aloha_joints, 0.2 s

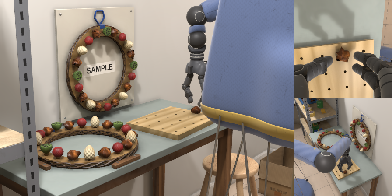R joints 105 65 -125 117 -69 -2 -34, 597 -446 85, -3 1 -100, -99 10 3, 45, tips 0 -34 177, 15 33 178, -15 33 178. Torso joints 731. Base. Camera -429 1027 546, 65 -72 -25, -74 -67 0
[1.840, 1.131, -2.185, 2.049, -1.209, -0.042, -0.599, 0.29, 0.000, -0.034, 0.177, 0.015, 0.033, 0.178, -0.015, 0.033, 0.178, 0.731, 0.000, 0.000, 0.000]

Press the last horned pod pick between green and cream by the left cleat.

[1.791, 1.123, -2.188, 2.029, -1.169, -0.074, -0.612, 0.30, 0.000, -0.034, 0.177, 0.015, 0.033, 0.178, -0.015, 0.033, 0.178, 0.732, 0.000, 0.000, 0.000]
